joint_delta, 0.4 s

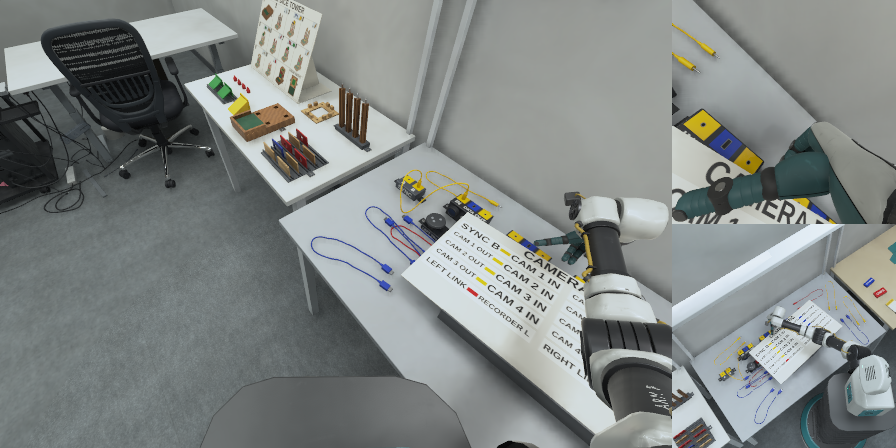R joints 31 39 53 24 -72 27, 460 -598 858, -20 22 -96, 65 -70 -29, 51, tips 92 -25 86, 20 40 114, 5 43 114, -9 38 58, -21 37 54. Torso joints 412. Base. Head -1 51. Camera 70 -7 1509, 62 0 -78, -1 -100 0

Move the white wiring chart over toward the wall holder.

R502484461486538494499t500500500i501500500m500500500r500500501l500500500 B500500500
